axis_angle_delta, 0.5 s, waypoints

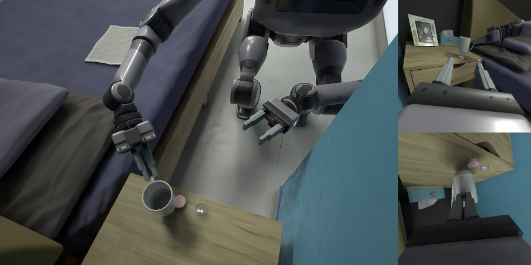R 644 -362 108, 70 52 -48, -59 80 0, 10. L 466 -123 85, 75 -67 4, -67 -75 -1, 50. Camera 806 -164 600, -51 -18 -84, -21 97 -8

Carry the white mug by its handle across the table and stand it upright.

right position: 0.3 -4.5 -2.9; rotation: 0.11 -0.21 -0.97 9.1; gripper: 0.0
left position: 0.0 0.0 0.1; rotation: -0.66 -0.70 0.28 0.2
